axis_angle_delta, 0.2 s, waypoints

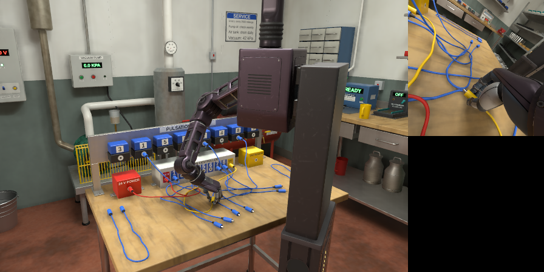R 277 -97 834, 2 -18 -98, -86 -51 8, 9, tips 14 28 105, 18 50 106, 4 49 106, -11 43 103, -23 43 92. Base. Camera -225 844 1414, 48 -83 -28, -86 -50 0

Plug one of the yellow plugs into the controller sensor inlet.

position: 0.2 0.0 0.4; rotation: 0.52 -0.81 0.28 0.2; gripper: 0.0; thumb: 0.1 2.1 -0.8; index: -0.1 -1.4 -0.6; middle: 0.0 -0.6 -0.3; ring: 0.1 -0.4 -0.2; little: 0.0 0.0 0.0
base: 0.0 0.0 0.0
